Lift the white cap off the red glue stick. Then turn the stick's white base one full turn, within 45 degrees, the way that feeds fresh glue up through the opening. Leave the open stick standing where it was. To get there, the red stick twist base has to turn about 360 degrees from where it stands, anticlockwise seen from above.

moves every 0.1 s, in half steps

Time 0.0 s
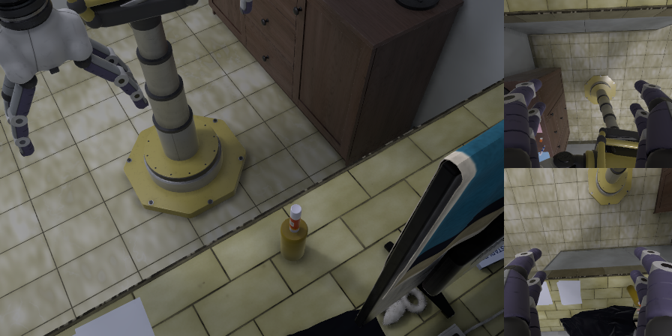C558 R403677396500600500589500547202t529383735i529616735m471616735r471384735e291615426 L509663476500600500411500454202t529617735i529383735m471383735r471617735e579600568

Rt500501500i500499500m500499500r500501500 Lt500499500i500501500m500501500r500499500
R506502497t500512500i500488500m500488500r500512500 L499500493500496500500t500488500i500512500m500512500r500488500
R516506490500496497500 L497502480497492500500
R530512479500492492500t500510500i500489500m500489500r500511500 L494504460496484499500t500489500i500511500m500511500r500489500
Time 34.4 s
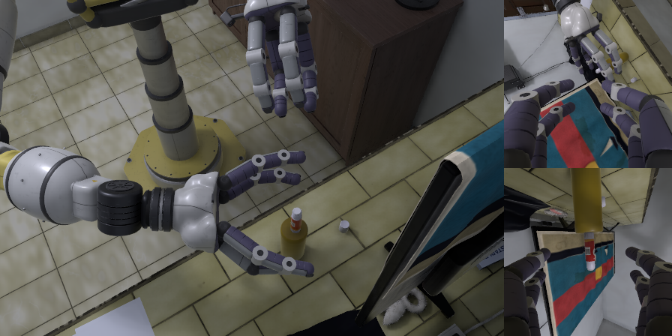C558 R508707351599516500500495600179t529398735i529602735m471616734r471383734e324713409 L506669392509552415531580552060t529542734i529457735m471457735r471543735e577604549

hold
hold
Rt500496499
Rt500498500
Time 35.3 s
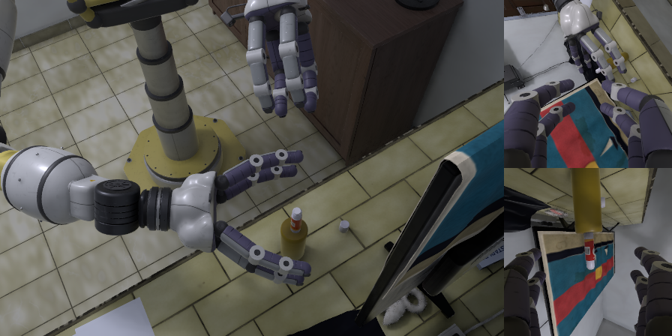C558 R507707352599516500501495600202t529383735i529617735m471617735r471383734e322713409 L506669392509552415531580552060t529542734i529457735m471457735r471543735e577604550

R436492499500498500500
R419484499
R412476500
R417470499
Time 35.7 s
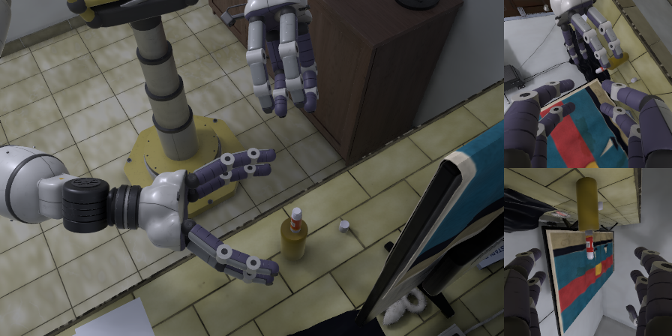C558 R490704351599516500501495600202t529383735i529617735m471617735r471383734e306713409 L506669392509551415531580552060t529542734i529457735m471457735r471543735e577604550

R431468499
R450474499
R469482500
R484490501
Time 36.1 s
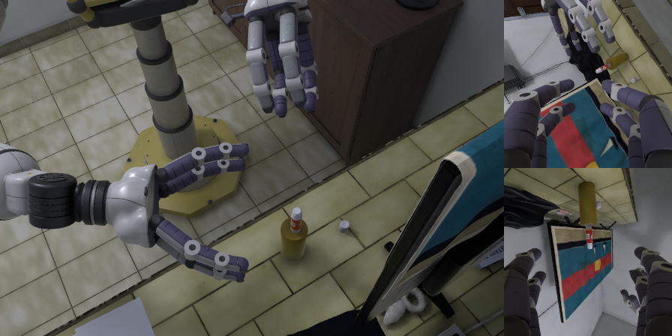C558 R479699351599516500501495600202t529383735i529617735m471617735r471383734e296711409 L506669392509551415531580552060t529542734i529457735m471457735r471543735e577604550

hold
L500500500
hold
hold
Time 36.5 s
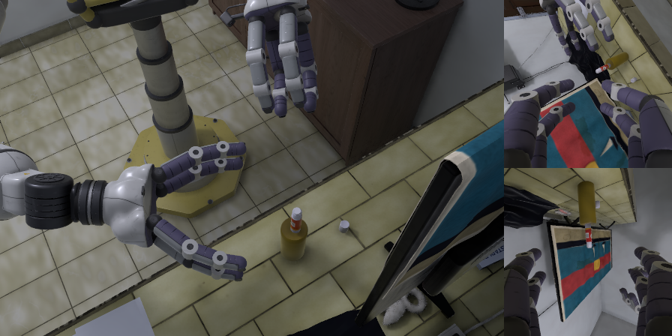C558 R478699351599516501500495600202t529383735i529617735m471617735r471383734e296711409 L506669392509552415531580552060t529542734i529457735m471457735r471543735e577604549

hold
hold
R500500500
hold
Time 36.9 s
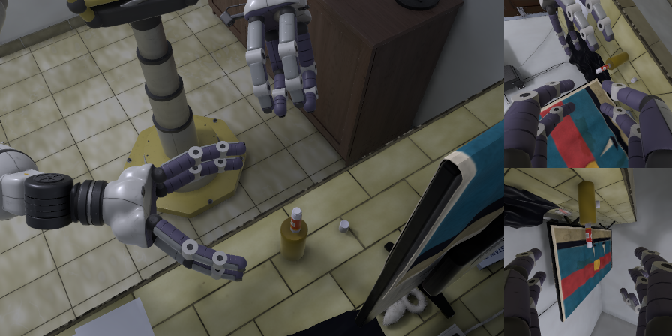C558 R478699351599516501500495600202t529383735i529617735m471617735r471383734e296711409 L506669392509552415531580552060t529542734i529457735m471457735r471543735e577604549

hold
hold
hold
hold
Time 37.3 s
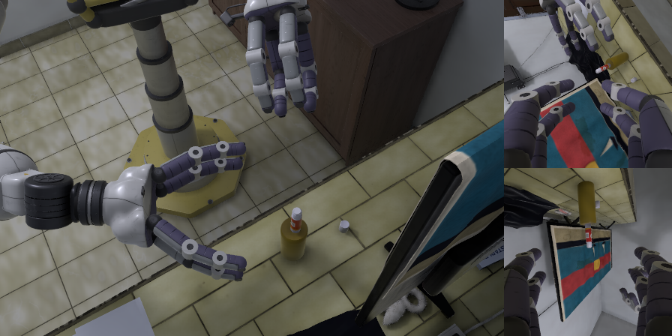C558 R478699351599516501500495600202t529383735i529617735m471617735r471383734e296711409 L506669392509552415531580552060t529542734i529457735m471457735r471543735e577604549

done
